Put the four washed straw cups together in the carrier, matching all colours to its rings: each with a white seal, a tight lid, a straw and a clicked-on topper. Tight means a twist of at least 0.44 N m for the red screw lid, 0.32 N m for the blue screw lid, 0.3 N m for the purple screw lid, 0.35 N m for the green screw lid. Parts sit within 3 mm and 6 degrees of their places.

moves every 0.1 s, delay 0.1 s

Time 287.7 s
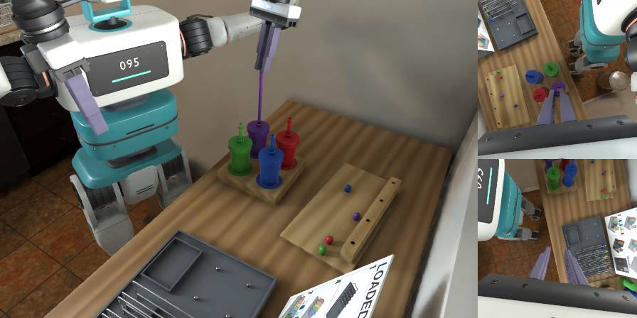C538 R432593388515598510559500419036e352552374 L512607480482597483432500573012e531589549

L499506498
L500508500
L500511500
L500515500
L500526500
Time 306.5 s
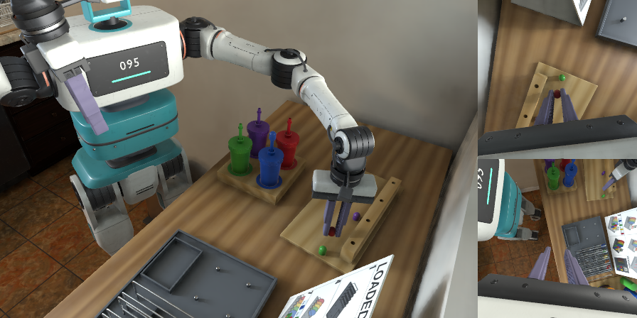C538 R432593388515598510559500419036e352553374 L553673394500600500401500514017e528598465

hold
hold
L499493504
Re499500500 L497484509e509487513
L496472517500499500500
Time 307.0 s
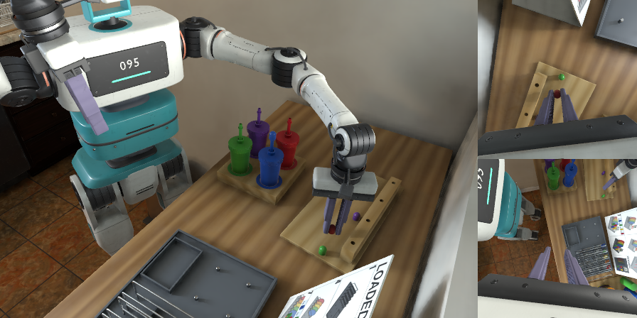C538 R432593388515598510559500419036e352553374 L553671394500600500401500514017e528597465

L494462523
L493456527501498501500
L492454528501498501500
L492454529
L492455530501499501500
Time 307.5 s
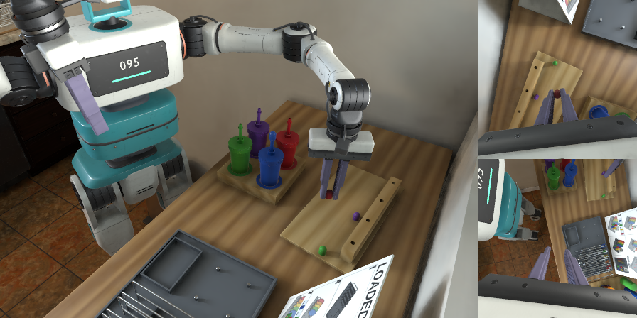C538 R432593388515598511559500419036e352552374 L550650406501600500401501511017e536586481

L491458533501498501500
L490462537501498501500
L489471542501498501500
L487480547501498501500
L486492551
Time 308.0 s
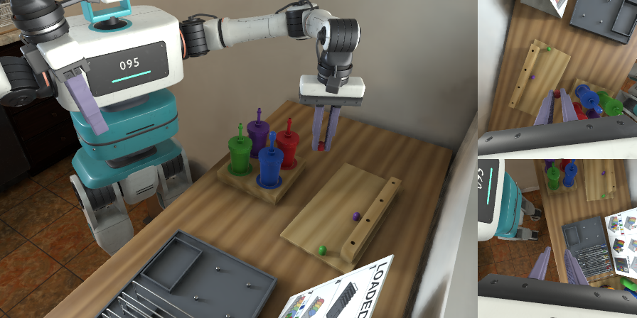C538 R432593388515598511559500419036e352552374 L544629425500600499400500508017e540579499

L486500552501499501500
L486506552501498501500e498509548
L486508552501498501500e494509549
L486510550
L488510546501499501500
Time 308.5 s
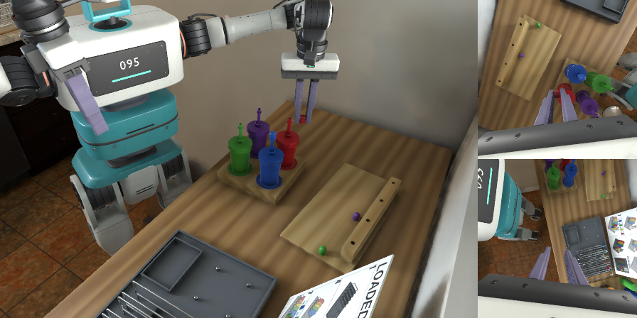C538 R432593388515598511559500419036e352552374 L537629453501600499400501505017e539583526

L491508535
L494505523501499501500
L496503513
L498502507
hold
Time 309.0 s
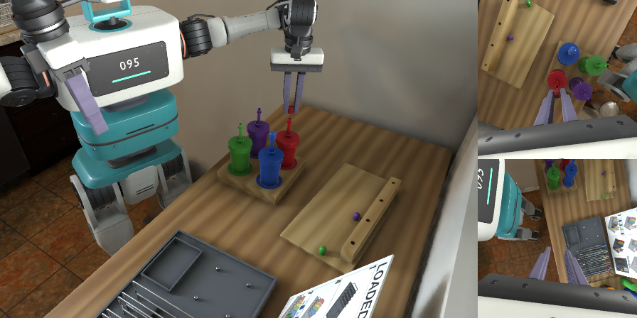C538 R432593388515598510559500419036e352552374 L532633470500600500400500504017e535588541

hold
hold
L500500500
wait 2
L500501496
L500502491
L500502489
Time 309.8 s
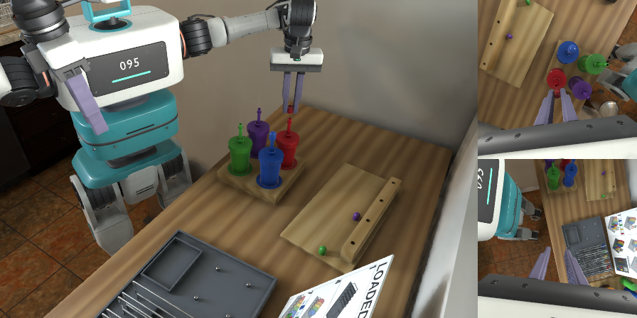C538 R432593388515598510559500419036e352552374 L532633470500600500400500504017e535588541

L499502490
L499505494
L500508498
L500510500
L500510501
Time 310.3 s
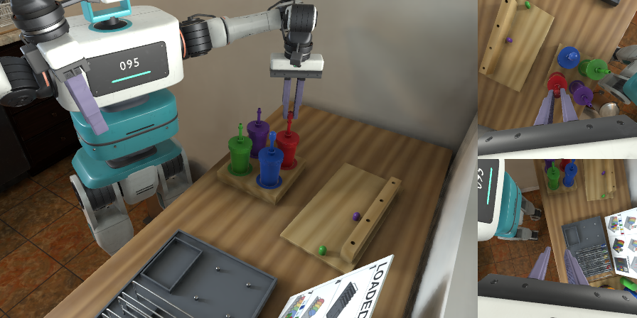C538 R432593388515598510559500419036e352552374 L532636466500600501400499504017e536588538

L500510500
L500509500
L500508501500500500500
hold
hold
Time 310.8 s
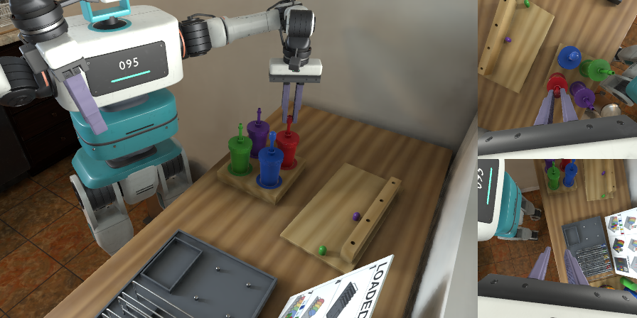C538 R431593388515598510559500419036e352552374 L532638466500600500400500504017e536589539

L501501501
L501495501
L500489500
L499486500
L500489500
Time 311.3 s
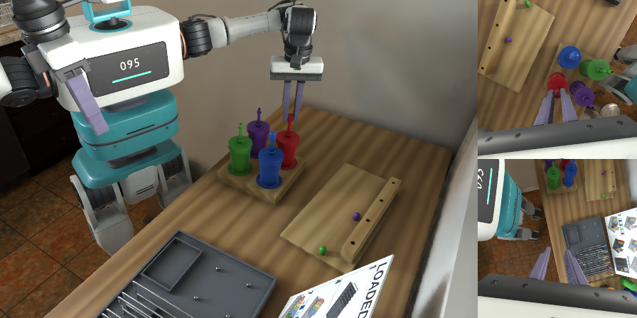C538 R432593388514598510559500419036e352553374 L532636466500600500400500504017e536588538

L501494500
L500498500
hold
hold
L500506500
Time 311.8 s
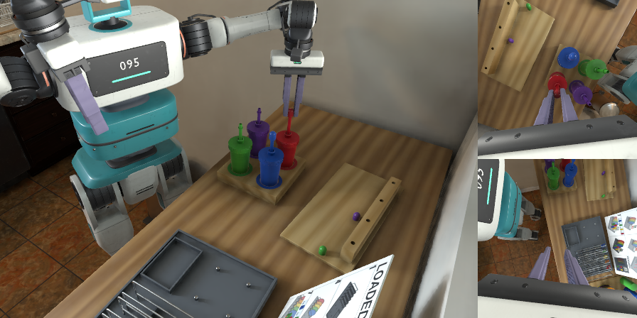C538 R432593388515598510559500419036e352552374 L532633466500600500400500504017e536588538

L500512500
L500513500
L500509500500500500523
hold
L500501500
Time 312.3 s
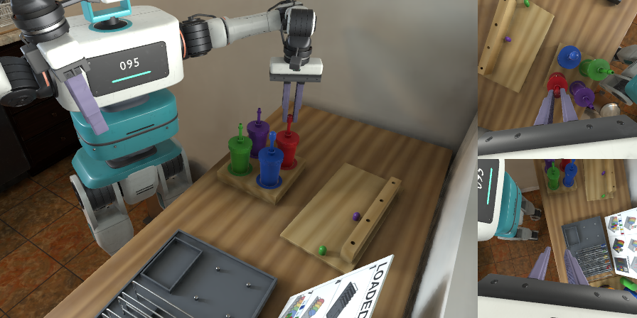C538 R432593388515598510559500419036e352552374 L532638466500600500400500504017e536589539

hold
hold
hold
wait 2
L500493500
L501487498500499500500
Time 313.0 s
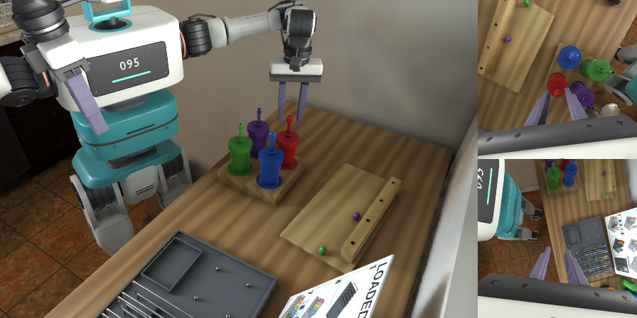C538 R432593388515598510559500419036e352552374 L532638466500600500400500504040e536589539

L503492485500496500500
L506502470500493500500e508489474
L508513460500492500500
L508519456500491499500
L508523455500490499500
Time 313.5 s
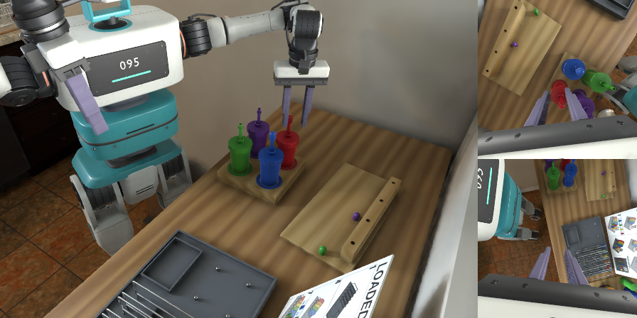C538 R432593388515598510559500419036e352552374 L534637455499600500400499495040e539585528

L509524454499489500500
L509524453499489500500
L508523454499489499500
L509523454499490499500
L509524454499490499500e495506458
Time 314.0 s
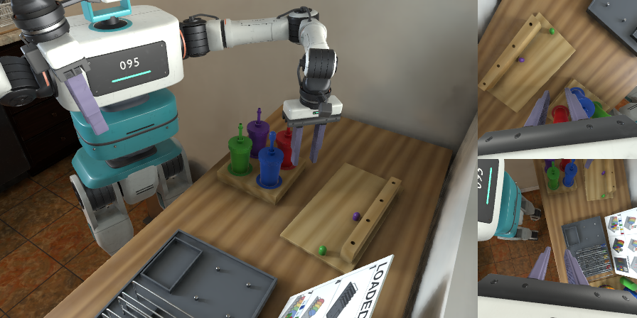C538 R432593388514598510559500419036e352552374 L539650430499600501403500475040e541586504

L509524454499489499500e492507457
L509523453499489499500e488508455
L509524454499490499500
L509523454499490499500
L508521457499490499500
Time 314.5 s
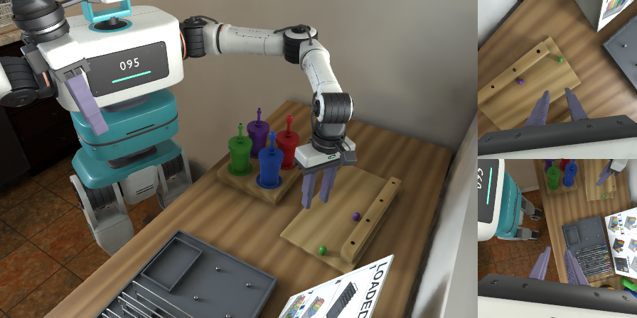C538 R432593388514598510559500419036e352553374 L544662405500600501410500457040e536590479

L507519462499492499500
L505514472499494499500
L504509482499496499500
L503505490
L502503494499499500500
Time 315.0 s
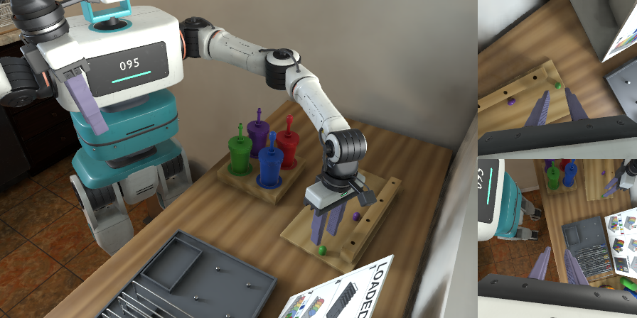C538 R432593388514598510559500419036e352552374 L547671388500600501417500445040e522597458

hold
L500501499
hold
hold
hold
L500506500
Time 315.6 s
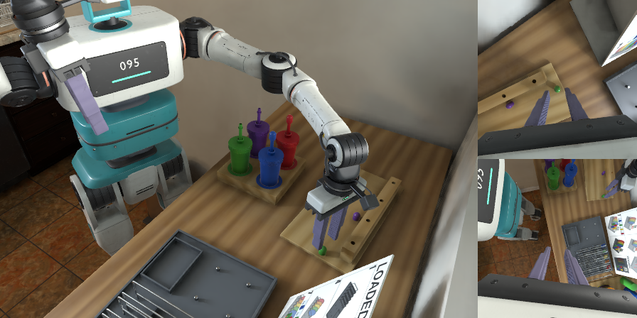C538 R432593388515598510559500419036e352553374 L547672386500600500417500444040e521598456

L500513499
L500520499
L500521499
L500516500
L500508500499500499500
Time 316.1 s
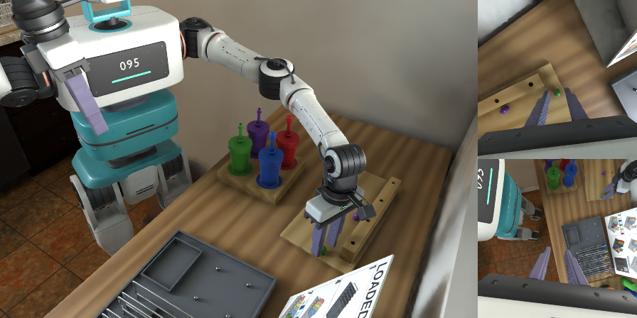C538 R432593388515598510559500419036e352553374 L547679386500600500417500444040e519602455

L500503500
hold
hold
L500500500500500500460
L500500500
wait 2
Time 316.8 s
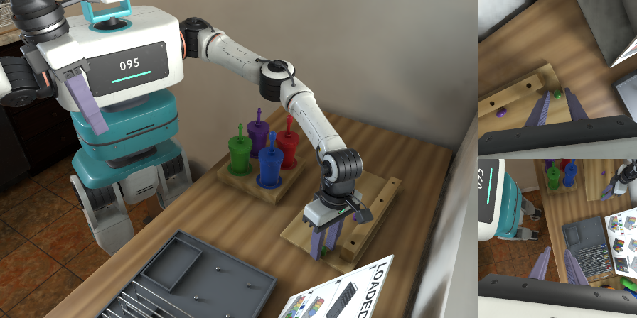C538 R432593388515598510559500419036e352553374 L547681386500600500417500444040e520603456

hold
hold
hold
hold
L500497500
L500492500
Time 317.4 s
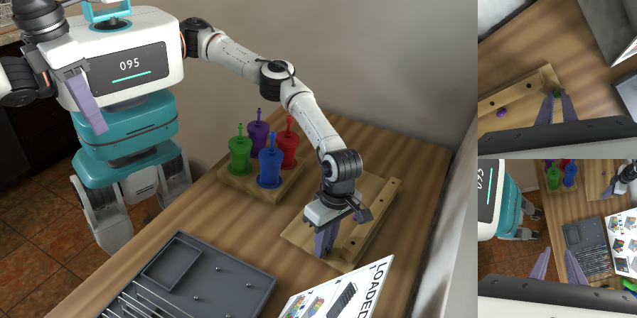C538 R432593388515598510559500419036e352553374 L547681386500600500417500444017e520603456

L500485500
L500478500
L500479500
L500486500
L500494500
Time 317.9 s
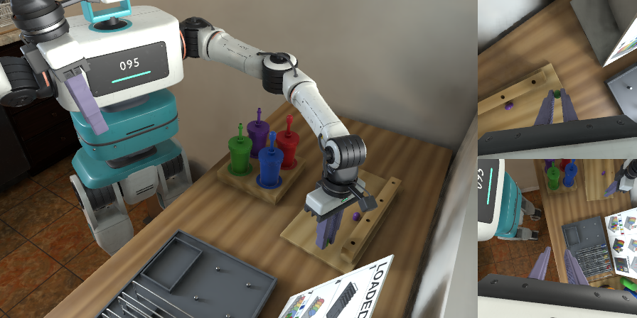C538 R432593388515598510559500419036e352553374 L547672386501600499417500444017e521598457

L500498500
hold
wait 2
L497494504500502500500
L494486509500505500500
L491474516500509500500
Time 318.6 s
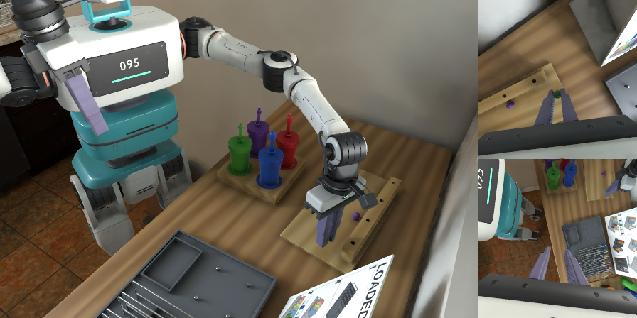C538 R432593388515598510559500419036e352553374 L547671386501600500417500445017e522597458

L487464522501512501500
L484458525501513501500
L483457526501514501500
L483457526501514501500
L483457527501515501500
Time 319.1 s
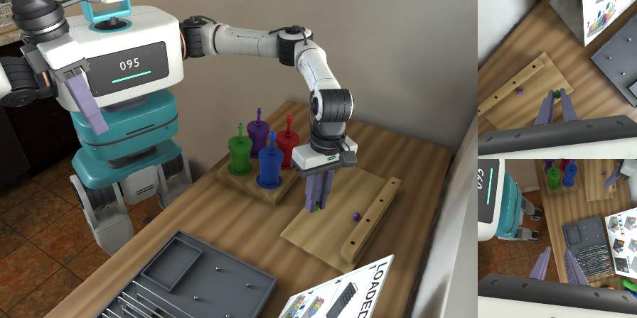C538 R432593388515598511559500419036e352553374 L540652398501600499407501464017e532586473

L482459529501515501500
L480462531501515501500
L478468535501516501500e506485529
L476475539501516501500e506488532
L474486543501515501500
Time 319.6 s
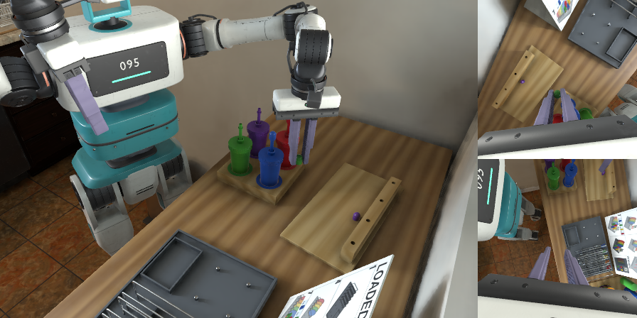C538 R432593388515598511559500419036e352553374 L529631414501600499400501492017e537577488

L472495544501515501500
L472501545501515501500
L472505545501514501500
L471507545501514501500
L472508544501514501500
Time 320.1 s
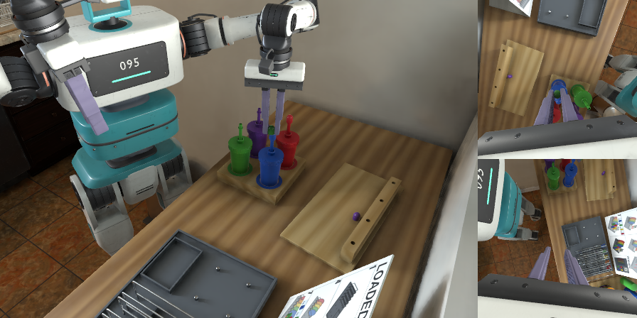C538 R432593388515598511559500419036e352553374 L515628438501600499402501520017e540578508

L473508542501514501500e499505530
L475509539502513501500e498503526
L481507529502510501500
L488504519501506501500
L493502510501503501500
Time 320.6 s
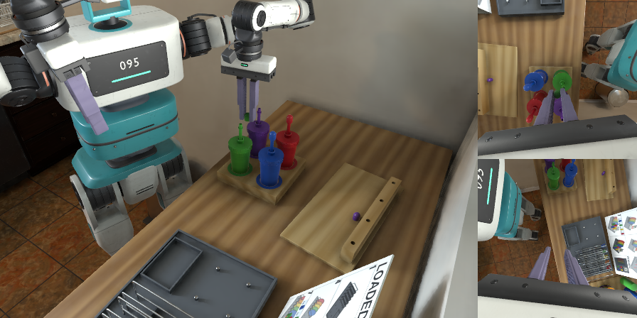C538 R432593388515598510559500419036e352552374 L502632459501600499409501542017e540581522

L496501505500502501500
L499501502
hold
L500500500
hold
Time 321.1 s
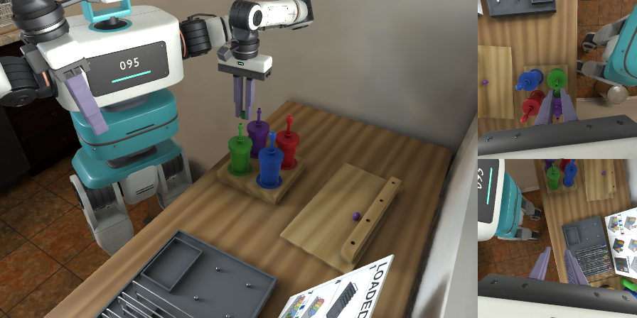C538 R432593388515598510559500419036e352552374 L500633462500600499411500545017e539581525

hold
L498501496
L496502492
L495502491
L495503492
L497505495
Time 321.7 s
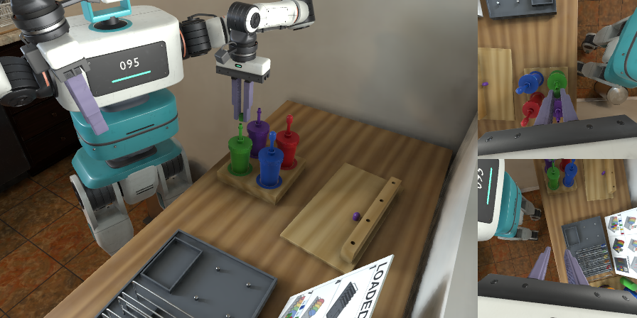C538 R432593388515598510559500419036e352552374 L498634460500600500411500545017e540581521

L499508498
L500510500
L500510500
L500509500
L501509500
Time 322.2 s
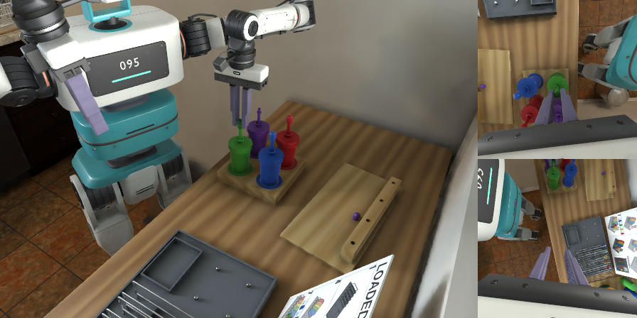C538 R432593388515598510559500419036e352552374 L497638458500600499411500545017e540582520

L500508501
hold
hold
hold
L501501501
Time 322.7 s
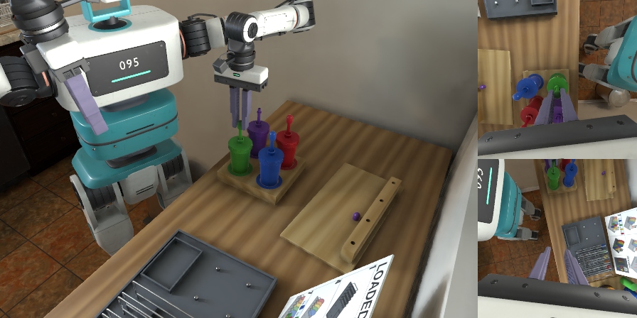C538 R431593388515598510559500419036e352552374 L497639458500600499411501545017e540582520

L501494501
L500489501
L499486501
L500489500
L501494499
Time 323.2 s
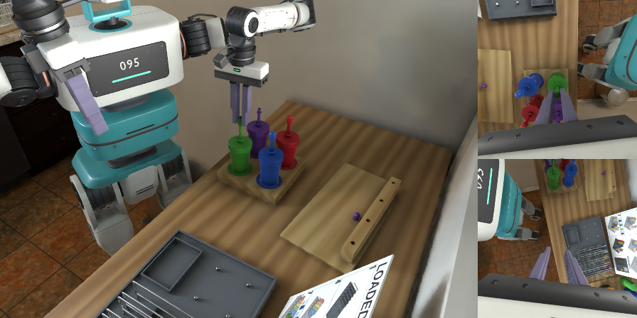C538 R432593388515598510559500419036e352552374 L497635459500600499411500545017e540581520

L500498500
hold
hold
hold
L500507500
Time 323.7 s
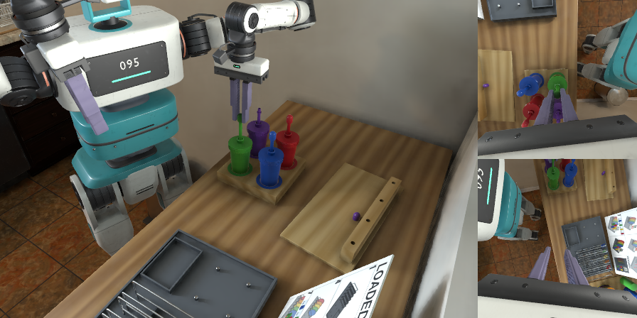C538 R432593388515598510559500419036e352552374 L498633459500600499411500545017e540581519

L500513500
L500512500
L500508500500500500523
L500504500
hold
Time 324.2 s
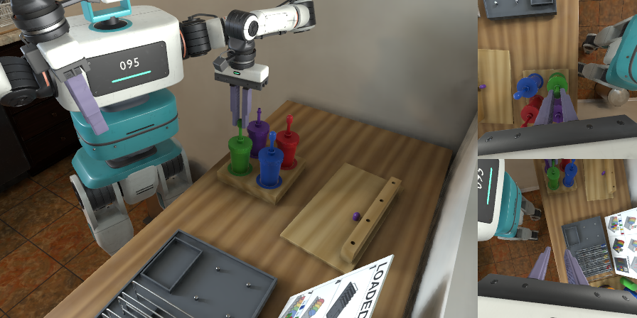C538 R432593388515598510559500419036e352552374 L498638459500600499411500545017e540582520

L500500500
hold
hold
hold
L500492500e498492500
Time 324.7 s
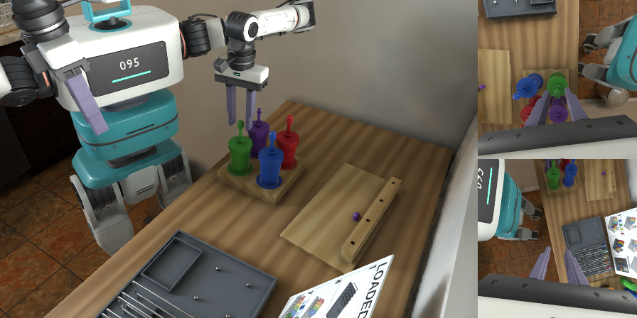C538 R432593388515598510559500419036e352552374 L498638459500600499411500545040e540583520

L499484497500499500500e498489495
L492484483500495500500
L488489467500489500500
L498494458501485500500
L513499456500482500500
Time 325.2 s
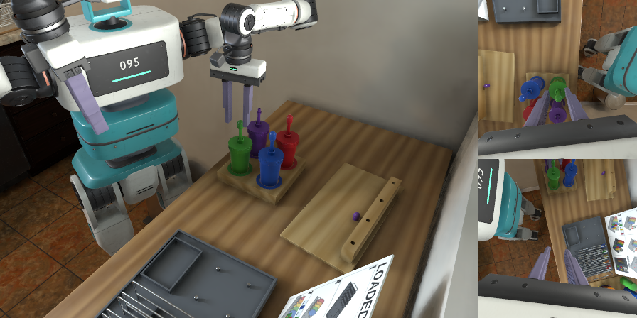C538 R432593388514598510559500419036e352552374 L495632451500600500407500538040e540577510

L529501461499481500500
L540500466499482500500e499500490
L546500469500483500500e499499493
L548500471499484499500
L549501473499484499500
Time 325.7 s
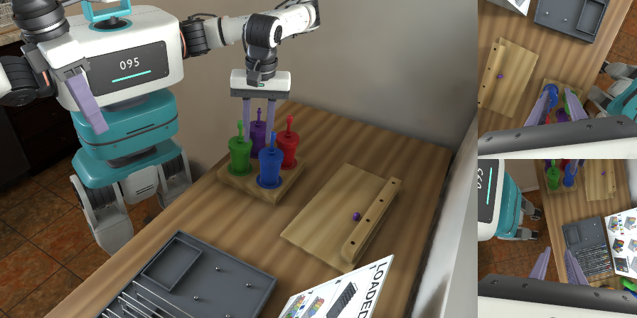C538 R432593388515598510559500419036e352552374 L510631431499600501400499505040e539576499

L550503474499483499500
L550507476499483499500
L549513479500482499500
L549520483500482499500
L548527487499482499500
